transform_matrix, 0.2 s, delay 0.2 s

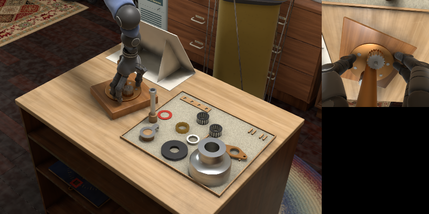R 659 -459 75, -5 -11 -99, 88 -47 0, 104, tips 0 -64 177, 15 63 178, -15 63 178. Base. Camera 2101 -9 1175, -77 -16 -62, -21 98 0
matrix: 0.463 0.885 -0.054 0.659 0.879 -0.466 -0.106 -0.459 -0.119 0.001 -0.993 0.075; gripper: 0.104; thumb: 0.000 -0.064 0.177; index: 0.015 0.063 0.178; middle: -0.015 0.063 0.178
base: 0.000 0.000 0.000

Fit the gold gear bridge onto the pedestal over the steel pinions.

matrix: 0.455 0.889 -0.053 0.661 0.882 -0.458 -0.106 -0.455 -0.118 0.001 -0.993 0.110; gripper: 0.105; thumb: 0.000 -0.065 0.176
